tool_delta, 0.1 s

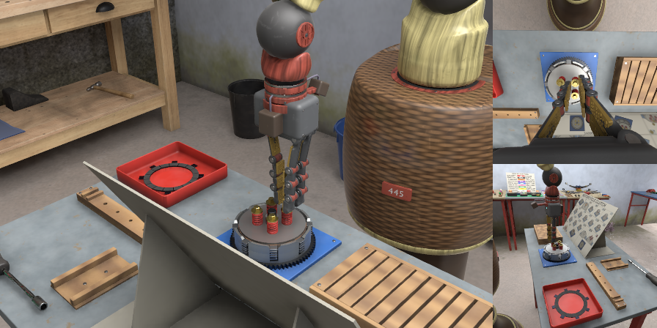R 49 515 814, 1 100 0, 74 0 -67, 16. Camera 620, -2 49 87, 100 3 0

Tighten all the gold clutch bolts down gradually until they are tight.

R500500501500500439500
